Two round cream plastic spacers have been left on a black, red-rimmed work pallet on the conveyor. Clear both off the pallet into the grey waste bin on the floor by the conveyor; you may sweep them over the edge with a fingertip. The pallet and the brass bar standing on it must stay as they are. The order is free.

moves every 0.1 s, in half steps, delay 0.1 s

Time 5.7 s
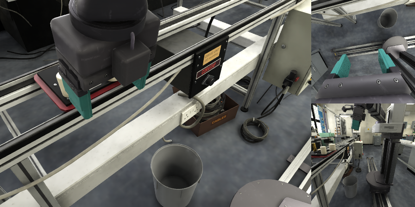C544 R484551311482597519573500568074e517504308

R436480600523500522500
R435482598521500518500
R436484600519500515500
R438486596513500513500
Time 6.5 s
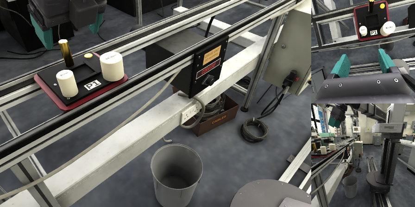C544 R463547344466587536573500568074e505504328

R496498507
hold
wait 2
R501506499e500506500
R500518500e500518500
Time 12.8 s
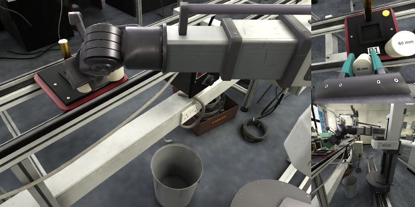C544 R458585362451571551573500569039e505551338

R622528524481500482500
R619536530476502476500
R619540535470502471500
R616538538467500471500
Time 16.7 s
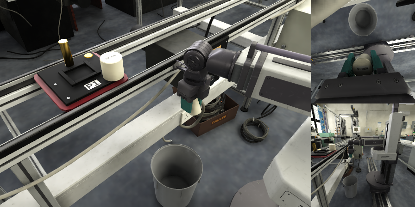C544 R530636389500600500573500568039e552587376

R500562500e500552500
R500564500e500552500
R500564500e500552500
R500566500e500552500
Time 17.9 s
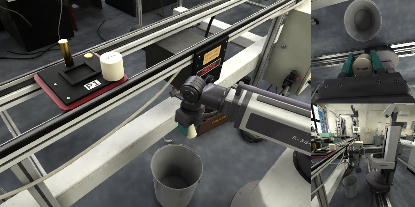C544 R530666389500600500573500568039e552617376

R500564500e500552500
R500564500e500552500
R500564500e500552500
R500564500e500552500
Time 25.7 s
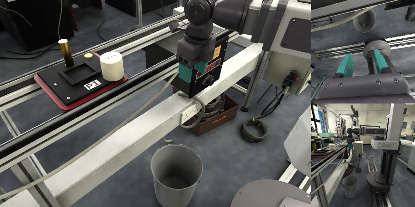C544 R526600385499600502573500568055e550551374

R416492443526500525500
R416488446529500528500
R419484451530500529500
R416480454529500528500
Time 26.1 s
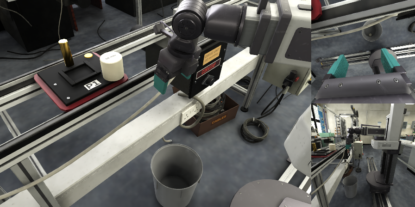C544 R510598375484597518573499568091e543551361

R409478459527498527500
R402476463524498524500
R412482481519498518500
R429488498510500513500
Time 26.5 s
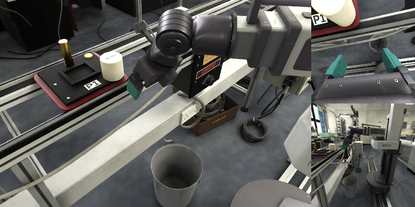C544 R494594367469589534573499568094e535551349

R459494508
hold
hold
hold
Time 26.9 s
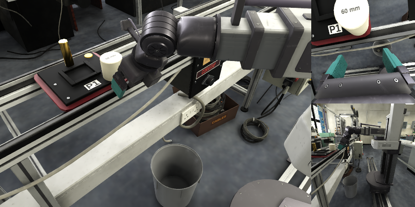C544 R486593368466587536573500568094e528551348

R483500517
R464500534
R441500554
R430500560501500501500
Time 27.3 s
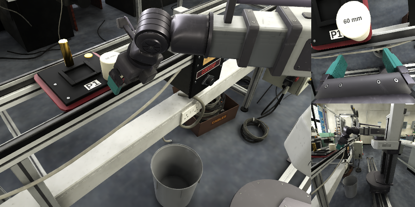C544 R482593372466587536573500568094e525551350

R430498563
R438498560501500501482
R451498553
R462498541
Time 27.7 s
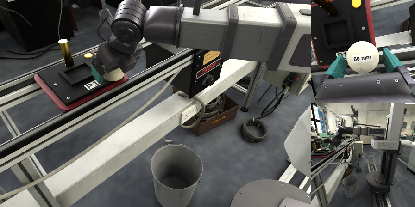C544 R470593383466587536573500568094e513551359

R476500524
hold
hold
R500500500500500500460
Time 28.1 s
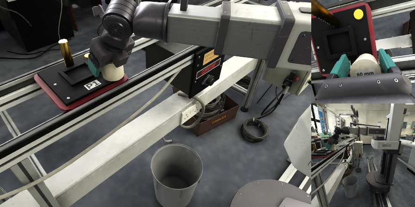C544 R466593387466587536573500568076e507551364

R500500500500500500460
R500500500500500500460
R500500500500500500460
R500498500501500501490
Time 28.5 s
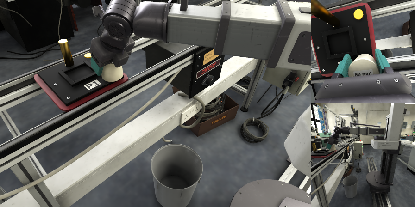C544 R466593387466586537573500568060e507551364

R500492500507500504490
R499484501514500511490
R497476503519500518500
R497470503521500521500
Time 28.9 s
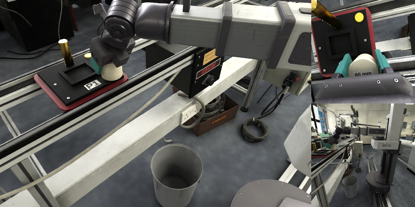C544 R466591387462583541573500568060e508551362

R497468503521500521500
R499470501520500517500
R499480501511500511500
R500490500506500506500
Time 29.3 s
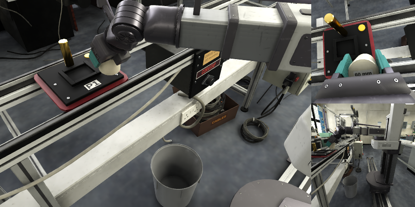C544 R465586388453572551573500568060e513551359

hold
hold
hold
R520500483
R542500463
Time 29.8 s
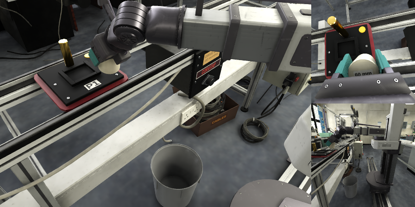C544 R465585388451570552573500568060e514551358

R574500447
R593502445499500499500
R610510456494500494500
R616518470489500489500
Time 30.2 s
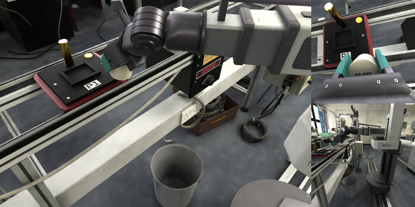C544 R477585380451570552573500568060e525551351

R609532486480500480500
R595538497473500473500
R581542506467500471500
R572540512466500469500
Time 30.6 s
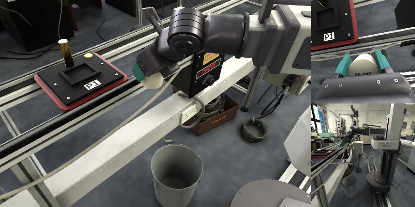C544 R497590376459580544573500568060e541551351

R567536515467500471500
R561530518469500469500
R561526520469500469500
R564520523469500469500
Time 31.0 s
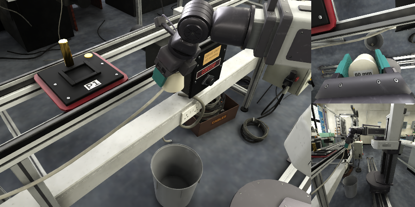C544 R510596379475593526573500568060e546551359

R571514530467500471500
R575508537469500472500
R570504540477500478500
R558502537486500483500
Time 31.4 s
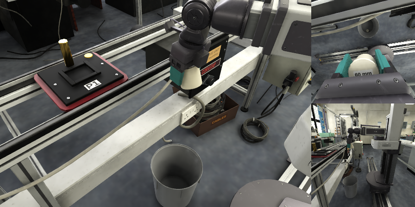C544 R523599384493600506573501568060e549551370

R536500526
hold
R501500504
hold
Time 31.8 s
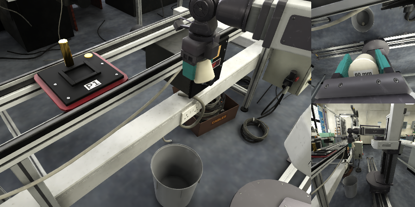C544 R531600389500600500573500568060e552551376

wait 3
R500504500
R500510500e501512501
R500518500e501520501
R500524500e501526501
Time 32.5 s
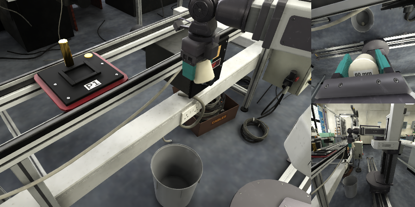C544 R530600389500600500573500568060e552552377

R500532500e501534501
R500540500e501540501
R500548500e501546501
R500554500e501550501
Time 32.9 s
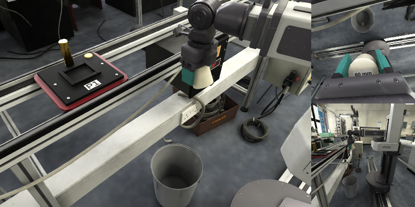C544 R530606389500600500573500568060e552557377

R500560500e501552501
R500564500e501552501
R500564500e501552501
R500564500e501552501
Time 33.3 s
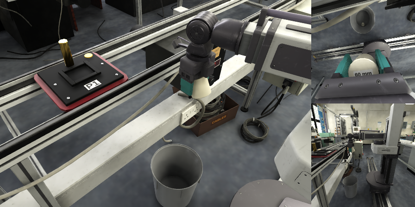C544 R530616389500600500573500568060e552567377

R500564500e501552501
R500562500e501552501
R500564500e501552501
R500564500e501552501
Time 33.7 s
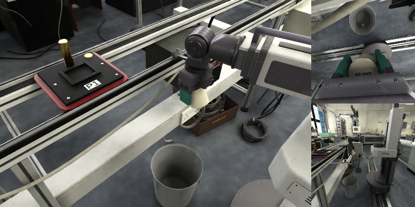C544 R530626389500600500573500568060e552577377

R500564500e501552501
R500564500e501552501
R501564499e501552501
R501566499e501552501
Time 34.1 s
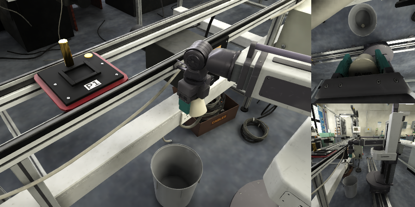C544 R530636389500600500573500568060e552587377

R500562500e501552501
R500564500e501552501
R500564500e501552501
R500564500e501552501
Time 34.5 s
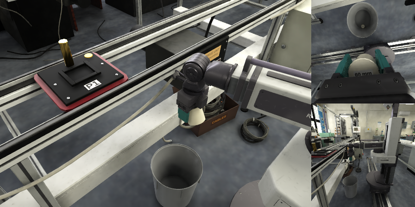C544 R531646389500600500573500568060e552597377

R500564500e500552500
R500562500e501552501
R500562500e501552501
R500562500e501552501
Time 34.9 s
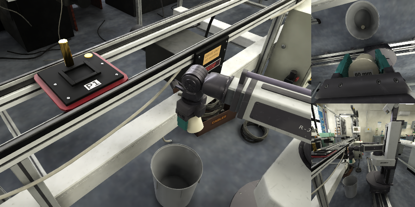C544 R531656389500600500573500568060e552607377

R500562500e501552501
R500566500e501552501
R500564500e500552500
R500562500e500552500
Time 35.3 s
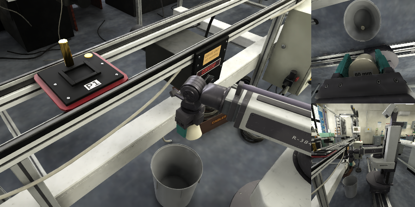C544 R531666389500600500573500568060e552617377

R500564500e500552500
R500564500e501552501
R500564500e501552501
R500564500e501552501
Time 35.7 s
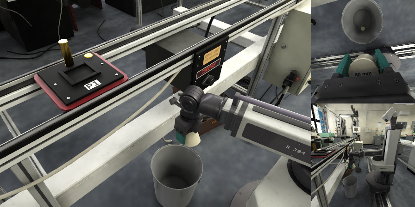C544 R531676389500600500573500568060e552627377

R500564500e500552500
R500564500e500552500
R500562500e500552500
R500560500e500552500
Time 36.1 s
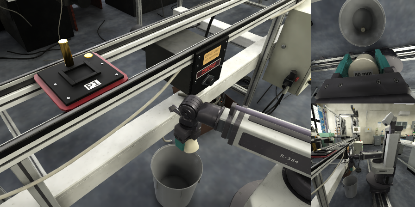C544 R531686389500600500573500568060e552637377

R500556500e501552501
R500550500e501550501
R500540500e501540501
R500528500e500528500
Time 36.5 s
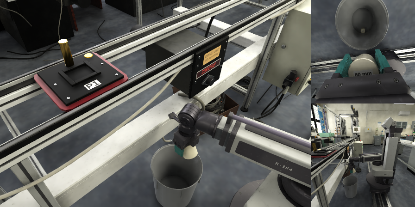C544 R531696389500600500573500568060e552647377

R500516500e500518500
R500508500e500510500
Re500504500
hold
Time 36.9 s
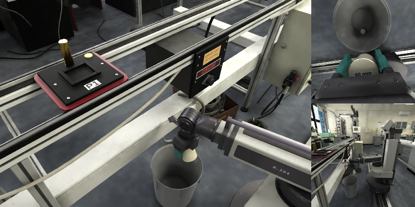C544 R531700389500600500573500568060e552651377

hold
R500502500499500501534
hold
hold
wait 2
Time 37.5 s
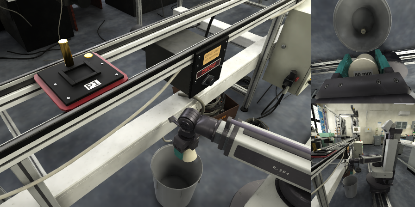C544 R531700389500600499573501568063e552651377

hold
hold
hold
hold
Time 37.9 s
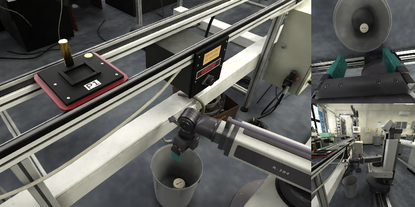C544 R531700389500600499573501568094e552651377

hold
hold
R500496500
R500484500e499484499
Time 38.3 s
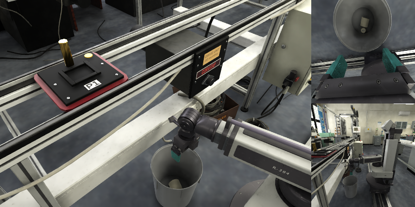C544 R531700389500600499573501568094e552651377

R500466500e499466499
R500448500e499454499
R500440500e499448499
R500438500e499448499
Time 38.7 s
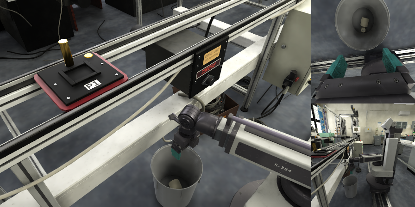C544 R531695389500600499573500568094e552646377

R500446500e499448499
R500460500e499460499
hold
hold
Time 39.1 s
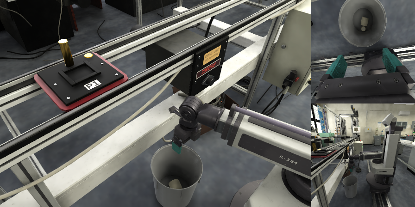C544 R531685389500600499573500568094e552636377

hold
hold
hold
hold
